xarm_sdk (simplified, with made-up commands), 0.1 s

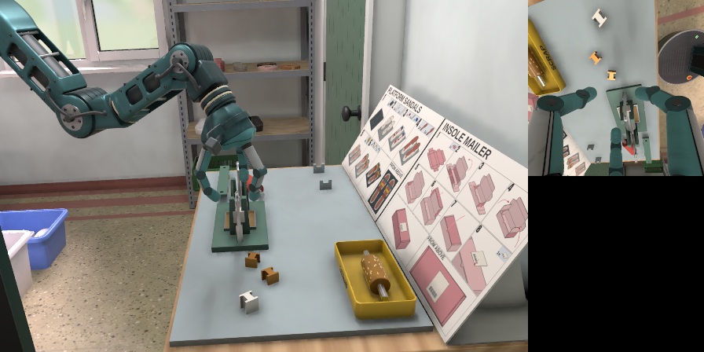R 594 -193 1078, 7 5 -100, -75 66 -2, 77, tips 0 -41 152, 35 20 153, -50 29 152. Base. Camera 656 -984 1413, -1 93 -37, 100 0 -4
arm.set_servo_cartesian([594.3, -192.9, 1077.6, -178.9, 4.7, -131.0])
arm.set_gripper_position(442)
arm.move_thumb(0.0, -41.4, 152.5)
arm.move_index(35.4, 20.4, 152.8)
arm.move_middle(-50.1, 28.9, 152.4)
base.move(0.0, 0.0, 0.0)

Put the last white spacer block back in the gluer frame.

arm.set_servo_cartesian([597.2, -241.9, 1053.0, -174.8, 5.1, -137.4])
arm.set_gripper_position(423)
arm.move_thumb(0.0, -41.5, 152.5)
arm.move_index(34.9, 20.1, 152.9)
arm.move_middle(-45.1, 25.9, 152.4)
base.move(0.2, 0.0, 0.0)
